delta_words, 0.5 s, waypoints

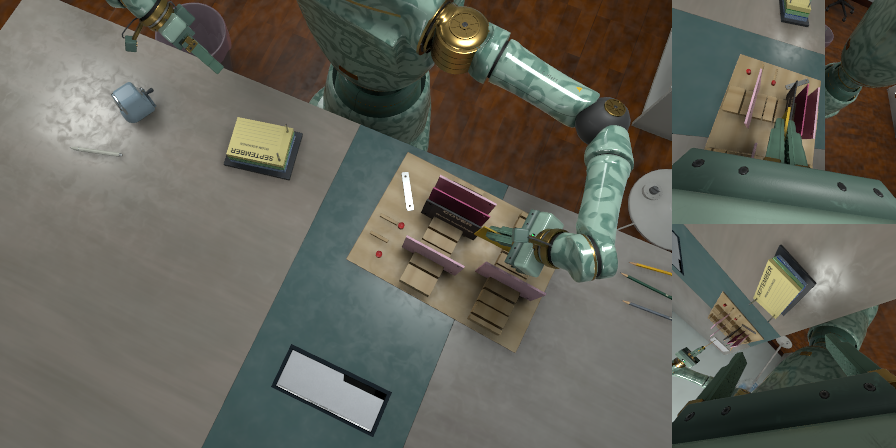R -296 1005 646, 58 77 -26, -46 57 68, 110. L 290 1023 259, -50 78 38, 49 -11 87, 3. Base. Camera 1991, -2 96 26, 100 2 0

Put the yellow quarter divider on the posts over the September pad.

R right 0 L left 184 down 17 away 87 tipaway 26 ccw 2 tipright 8 close 3
